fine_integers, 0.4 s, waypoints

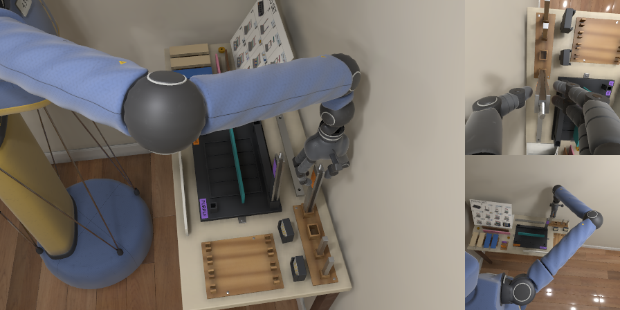R 828 -506 1086, 0 0 -100, -100 8 0, 37, tips 0 -30 176, 15 29 178, -15 29 178. Base. Camera 455 -1075 2066, 13 57 -81, 97 -22 0
82819,-50629,108605,21230,-23105,36,3657,0,-3021,17634,1517,2878,17810,-1517,2894,17782,0,0,0

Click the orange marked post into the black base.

82866,-50694,107223,21229,-23114,44,1762,0,-2147,17634,1517,1883,17811,-1517,2033,17784,7,-1,-2
